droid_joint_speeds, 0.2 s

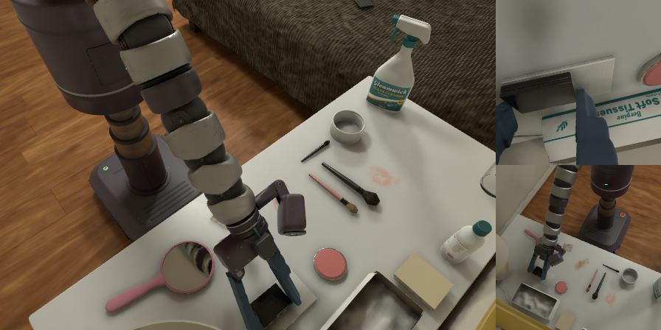R joints 13 29 -4 14 -60 -2 62, 857 -61 29, 67 3 -74, 3 100 7, 79. Torso joints 265. Camera 947 -254 745, -44 39 -81, 66 75 0

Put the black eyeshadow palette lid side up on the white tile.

[0.01, 0.00, -0.01, 0.00, -0.02, 0.00, 0.03, 0.32, 0.000]
